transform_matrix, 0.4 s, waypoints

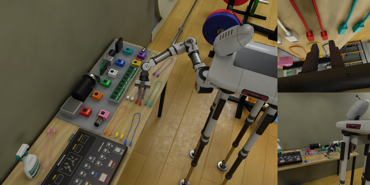R 642 87 897, -15 69 -70, -98 -22 0, 22. Base. Camera 209 1309 2415, 23 -62 -75, -92 -39 4
matrix: 0.152 -0.976 -0.153 0.642 -0.687 -0.216 0.694 0.087 -0.710 0.000 -0.704 0.897; gripper: 0.022
base: 0.000 0.000 0.000

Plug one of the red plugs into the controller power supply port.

matrix: 0.152 -0.976 -0.155 0.634 -0.687 -0.217 0.694 0.108 -0.711 0.001 -0.704 0.873
